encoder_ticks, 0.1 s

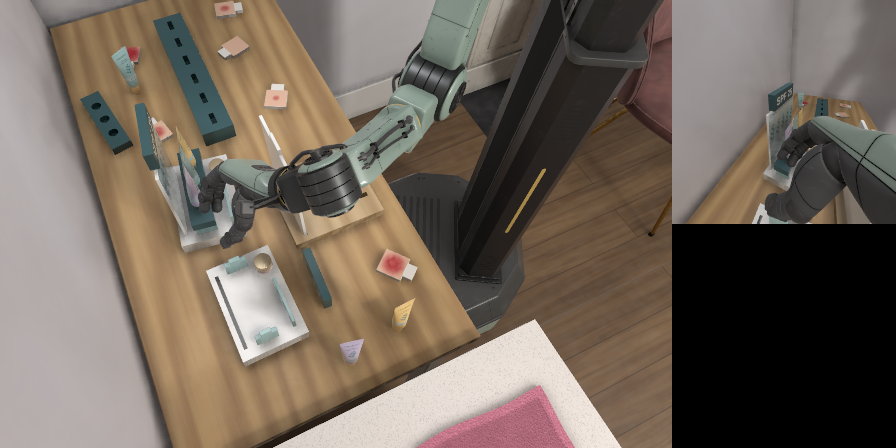R joints -63 16 99 -49 -103 116, 478 392 177, 46 29 -84, 53 -85 -1, 53, tips 20 20 149, 31 92 150, 8 92 150, -13 48 80. Torso joints 717. Base. Camera 249 795 934, 5 -48 -88, -100 -10 0
1330,2226,3179,1490,874,3365,53,20,20,149,31,92,150,8,92,150,-13,48,80,717,0,0,2048

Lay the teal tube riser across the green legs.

1389,2217,3285,1503,853,3235,53,20,20,149,31,92,150,8,92,150,-13,48,80,716,0,0,2048
